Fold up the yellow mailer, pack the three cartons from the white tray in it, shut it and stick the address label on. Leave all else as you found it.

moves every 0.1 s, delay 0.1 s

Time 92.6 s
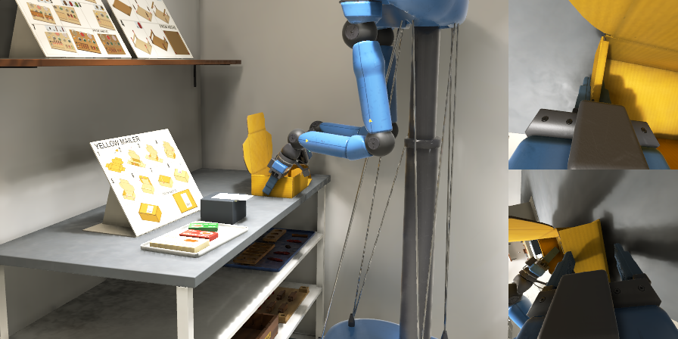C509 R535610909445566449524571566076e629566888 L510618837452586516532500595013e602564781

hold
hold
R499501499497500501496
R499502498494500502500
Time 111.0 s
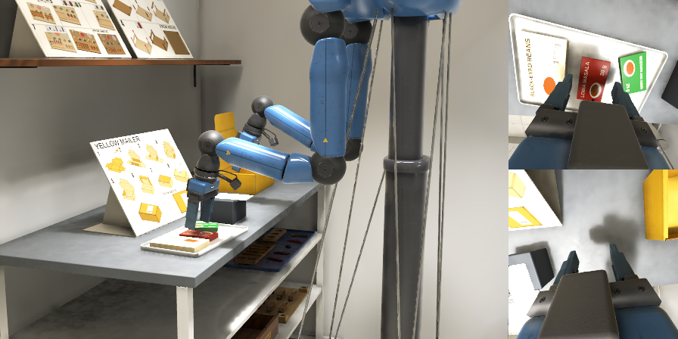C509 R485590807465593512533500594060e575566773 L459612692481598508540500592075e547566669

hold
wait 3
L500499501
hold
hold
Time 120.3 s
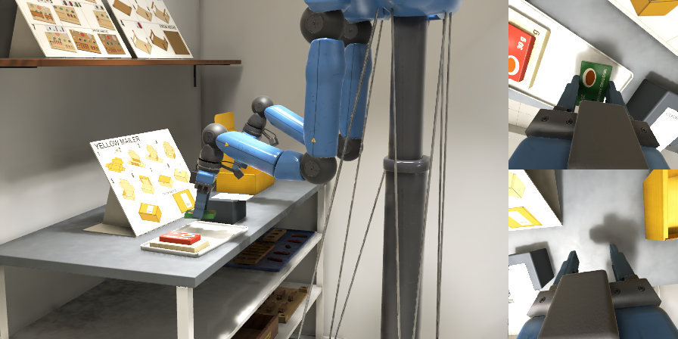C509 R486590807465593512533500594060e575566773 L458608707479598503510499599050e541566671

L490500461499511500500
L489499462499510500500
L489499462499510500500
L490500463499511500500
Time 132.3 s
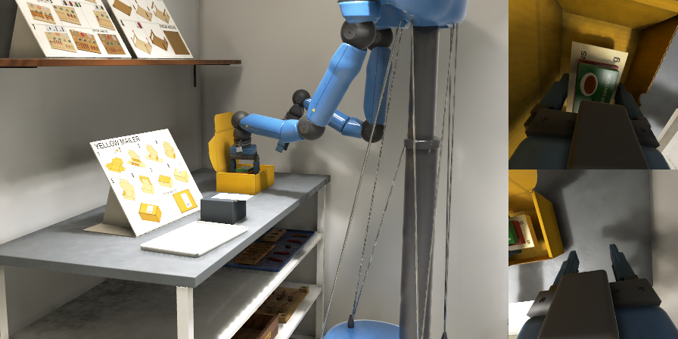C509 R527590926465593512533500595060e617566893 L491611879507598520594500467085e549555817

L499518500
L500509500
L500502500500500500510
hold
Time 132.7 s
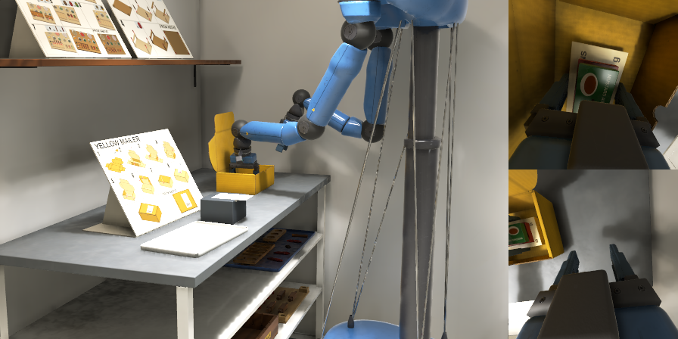C509 R527590926465593512533500595060e617566893 L490620878507598520595500467085e549554818

hold
hold
hold
hold
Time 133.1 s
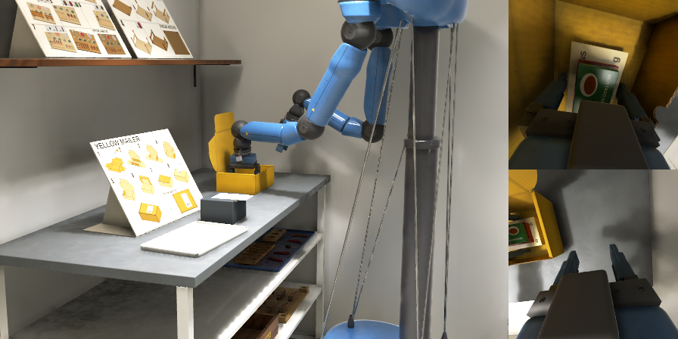C509 R527590926465593512533500595060e617566893 L490620878507598520594500467094e549554818

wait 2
R491494499499490502500 L501485500
R482488498497479503500 L501471500
R476485498496473504500 L501467500
R473484497496469505466 L501467499
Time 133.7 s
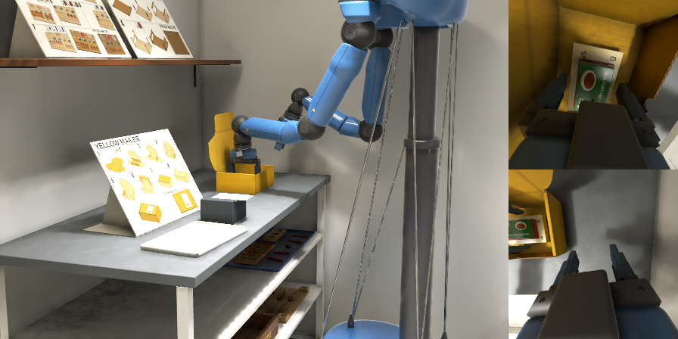C509 R523588926461592505517502598060e613566894 L491613878507598520595500467094e549555817

R471482497495467506500 L500464497
R471481497495466506500 L499461493
R471482497496466505500 L492465482503499498500
R471482497496466505500 L483471471507499496460
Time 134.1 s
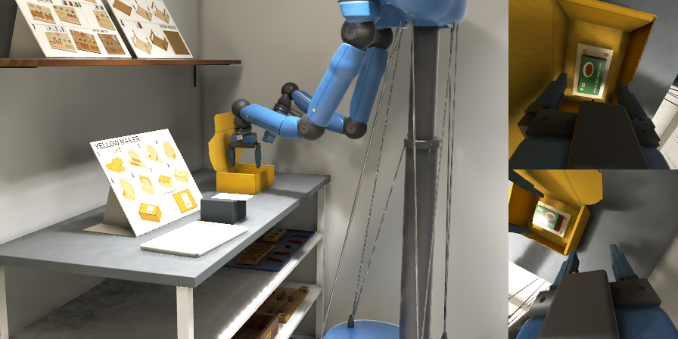C509 R511580925458588478468509594057e598563903 L491597877507598520594500467094e549555817

R470482497496466506500 L478475464509499495460
R470483499497467508500 L476476462511499495460
R471488504499469509500 L476476462512499498460
R474492509500472509500 L476476462513498501460
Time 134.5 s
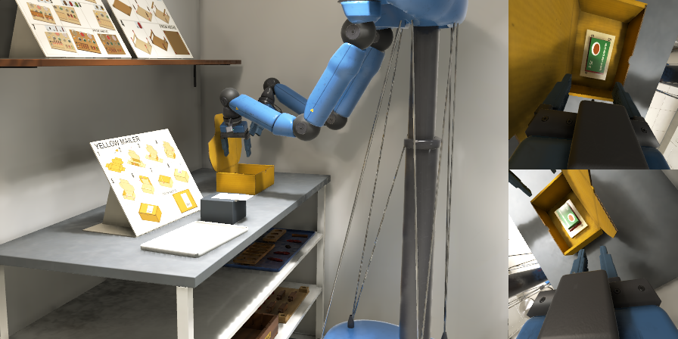C509 R497573924469583453424508565026e580554914 L482585862512594533595499469071e544554810

R477495511500479506500 L476476462513499504469
R481497510499486502500 L476476464512499505500
R490498506499493500500 L473480472510499501500
L470486482508500496500
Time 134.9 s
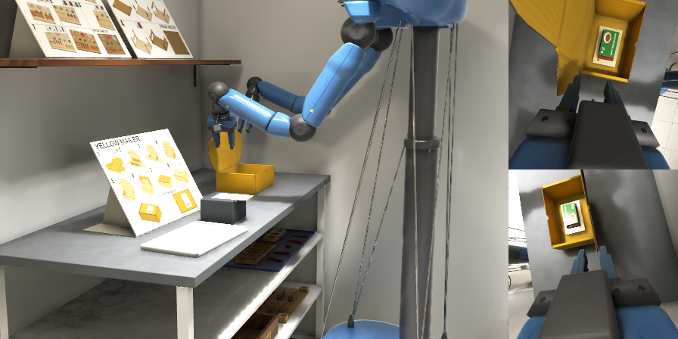C509 R487570928480580443406501535026e566542922 L471575846507586551595509471038e539554800

R500500500 L470492494505500491500
L472496501502500489500
L483498503500500493500
hold
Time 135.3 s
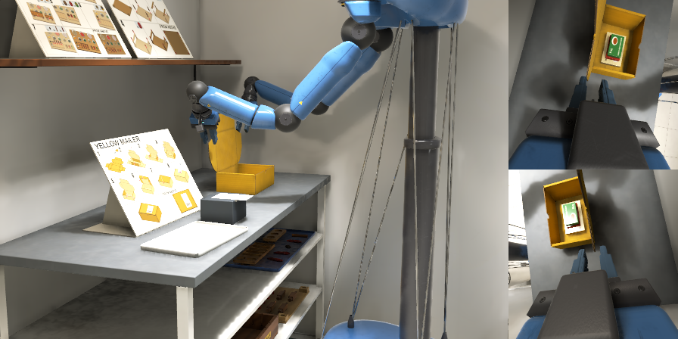C509 R486570928480580443406501534026e565541923 L458571841517580558596500472026e525544798

L501499500500499500500
hold
hold
hold
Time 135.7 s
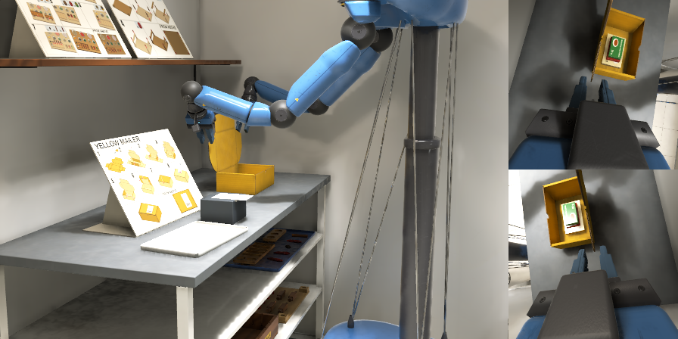C509 R486570928480579443406501534026e565541923 L457570842519579558596498472026e523542798

R498510495499501499500 L501506506500501498500
R497519490498502497500 L502511512500502497500
R497520488 L503513514
R497516489 L504513512
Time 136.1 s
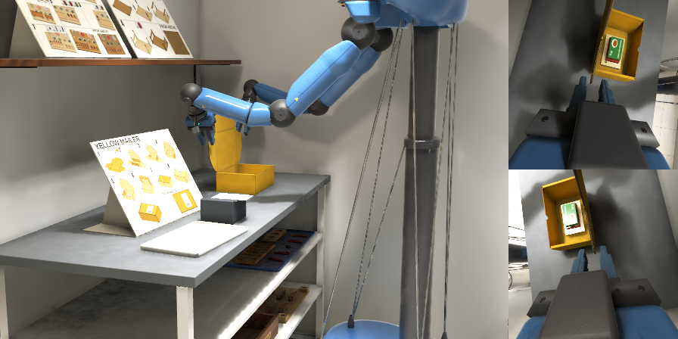C509 R485574926481579442407504535026e565542922 L457573844521579558596496471026e522542799

R499509492 L505513509
L504511508
L503506505
hold
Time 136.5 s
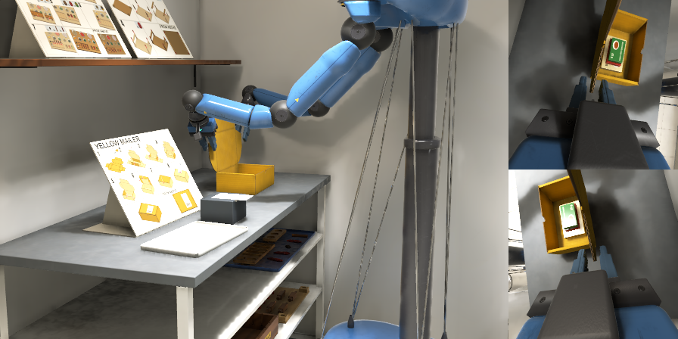C509 R484579923481579442407504536026e566543920 L459579849521579558596495471026e524543801

L500500500
R500500500
R500500500499500500474 L500500499500500500474
hold
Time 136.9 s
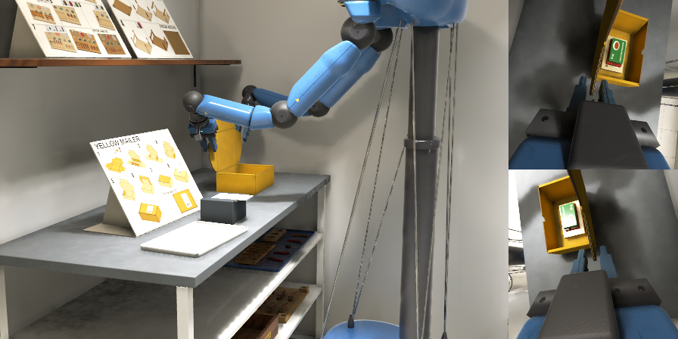C509 R484579923481579441407505536026e566543920 L459579849521579558596495471026e524543801

hold
hold
hold
hold
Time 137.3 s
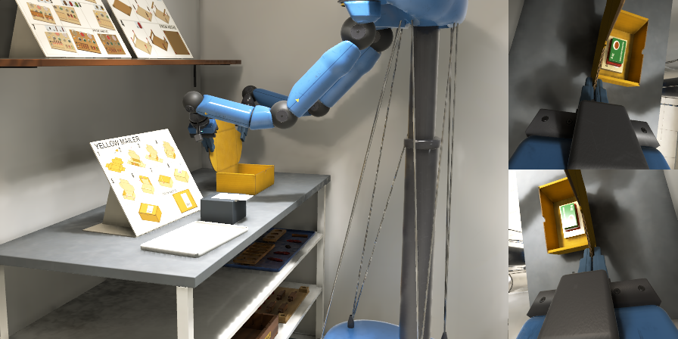C509 R484579923481579441407505536006e566543920 L459579849521579558596496471006e524543801

R502499499501504500500 L503499500499496500500
R506499497502512501500 L506499499499489501500
R509499495502516502500 L509499498500484502500
R510499494502517502500 L511499499500483503500
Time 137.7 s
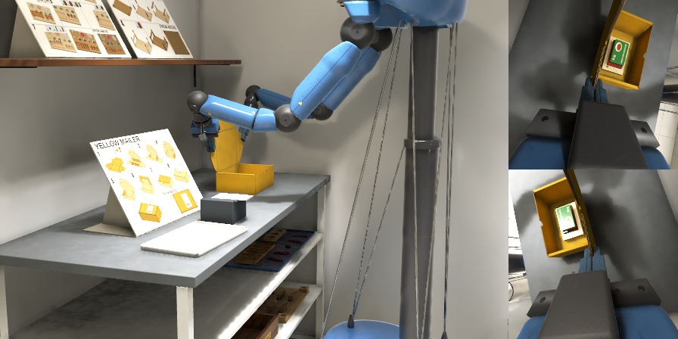C509 R486579922474579445412503547005e569546919 L460579849514579559598496482006e528546800

R509500494501518502500 L511500499500483502500
R507500493501518502500 L510501500500482502500
R506501493501518502500 L510501502500482502500
R506501493501517502500 L510500503501483502500
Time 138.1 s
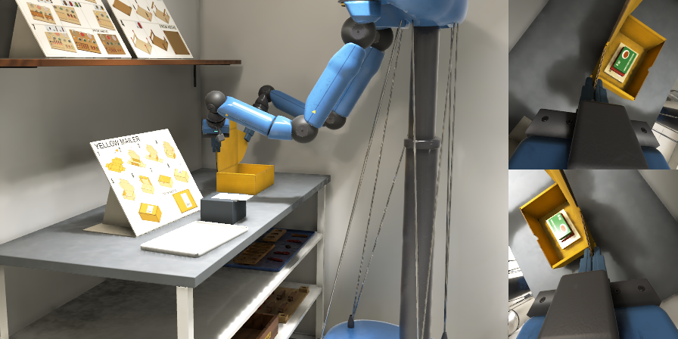C509 R490579920458579456427500569005e581555912 L464579848494580560600500509006e541555798

R506500492501517502500 L510501503501483502500
R506501491500518502500 L510501504501483502500
R506501491500518502500 L510501504501483502500
R505501491500517502500 L510501505501482502500
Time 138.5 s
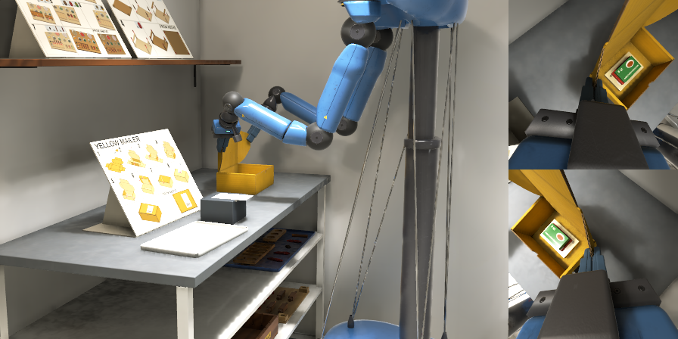C509 R492579918445578470449497586005e591561905 L468579848476578557593503535006e554561797

R504501491500517502500 L509502505501482501500
R504502491500517502500 L509502505501483501500
R503502491500518502500 L508502506502483502500
R502502491500518503500 L508502506502483502500
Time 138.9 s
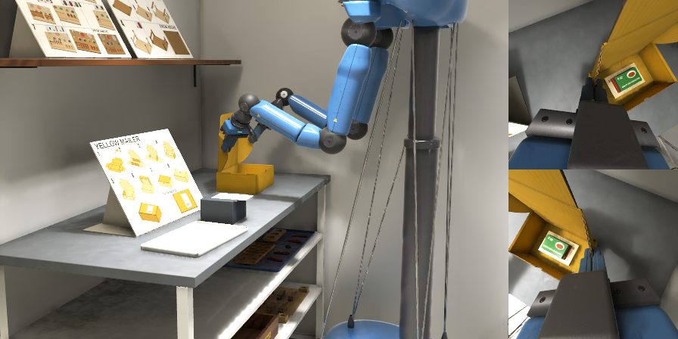C509 R495580914437577486474496596005e601564899 L472580850459577550580504560006e565564796

R502502491499517503500 L507502506502483501500
R501502491499517502500 L506502506502483501500
R501502491499517502500 L506503507502483501500
R501502491499517502500 L506503507502483501500
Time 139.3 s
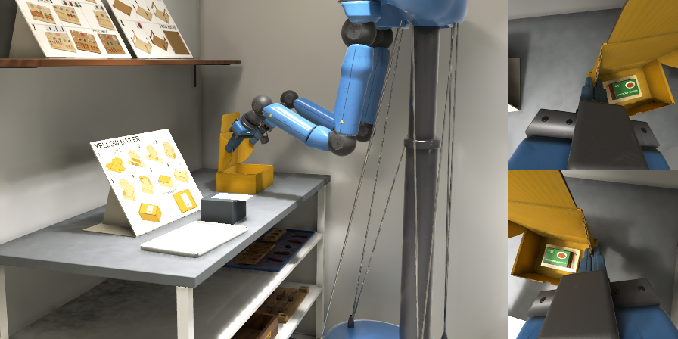C509 R496580910433574503501496600005e608565894 L475580852445574539561503579006e573565795

R500502492499518502500 L506503507502483501500
R499502492499518503500 L505502508502482501500
R499503492499517503500 L504501508503482501500
R499502492499517502500 L504501508503483501500
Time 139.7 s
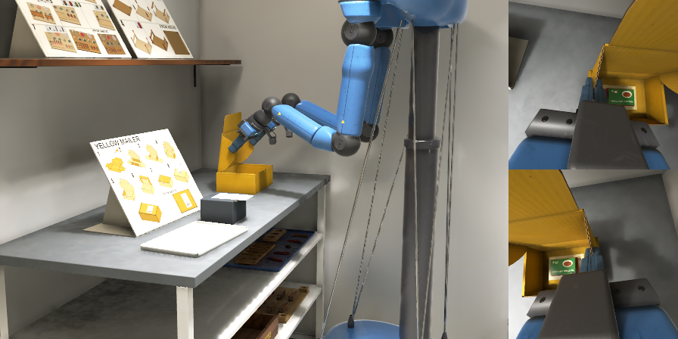C509 R496581907433571520528500596002e610566892 L478581855435572525537501593006e577566795

R502505494500512504500 L506504505504488504500
R508510495503504509500 L510509500505496509500
R514514496506498512500 L513513495504502513500
R515515498507495511500 L513514493503505513500
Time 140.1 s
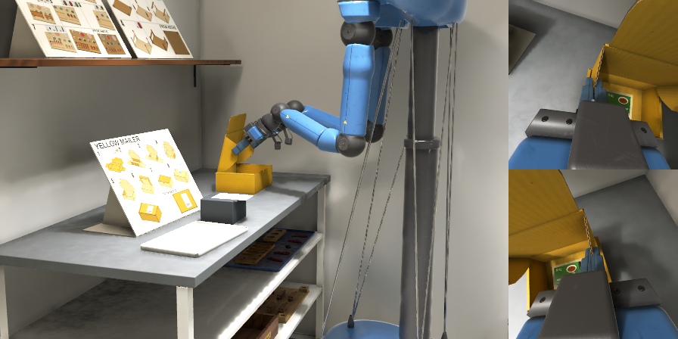C509 R497582904429564530541503591002e616566891 L480583856427565520524498597006e581566793

R512515499507494508500 L510515494502507512500
R509515501508493506500 L507515494500508512500
R506513501507494503500 L505513495499506509500
L502509497
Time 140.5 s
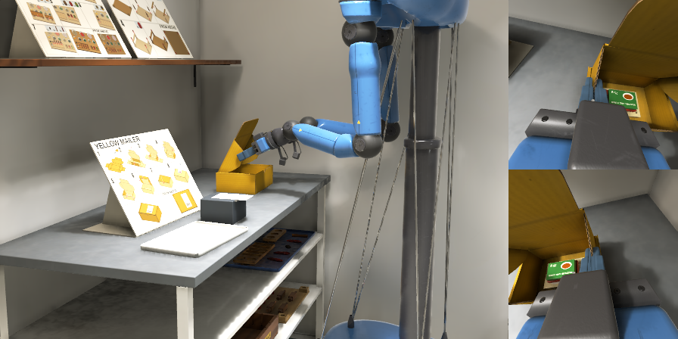C509 R503588904415544528531500595002e631565892 L485588853417546530534501594006e592566783

hold
R499503500501500496500
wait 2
L499500500500500500500
hold
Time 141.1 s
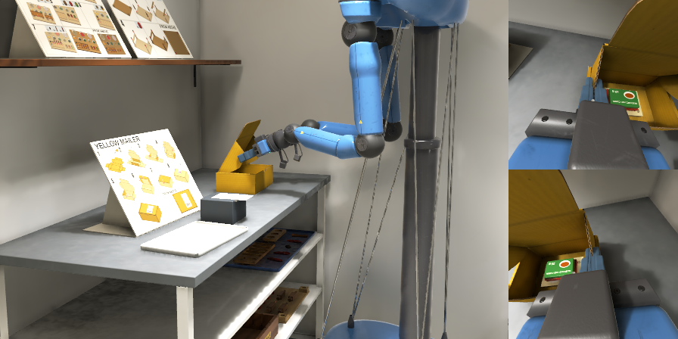C509 R503589904414543527530499595002e634565892 L486589853416544531535502594006e594565781

hold
L499501499
L499501499500500500513
hold
hold
